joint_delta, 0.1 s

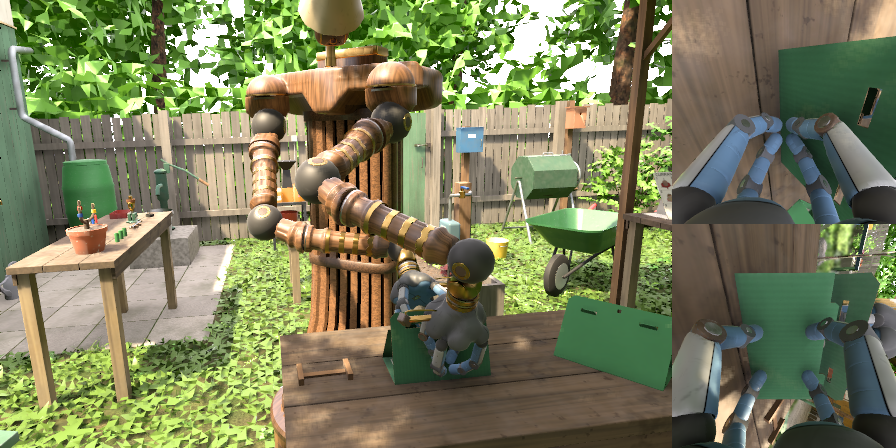R joints -28 51 -92 83 -8 -74 133, 428 496 60, 67 53 -52, 73 -33 60, 88, tips 0 -54 179, 54 0 179, 0 54 179, -54 0 179. L joints -4 75 104 83 -91 -91 3, 522 571 49, -30 -24 -92, -8 -96 27, 15, tips 0 18 179, 18 0 179, 0 -17 179, -18 0 179. Torso joints 385. Base. Camera 1403 843 552, -83 -51 -21, -52 86 -3

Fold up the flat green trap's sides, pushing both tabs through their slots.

R500499500500500501500501t500501500i500500500m500501500r500500500 L481501504536521519483501t500500501i500500500m500499500r499500500 B500500500
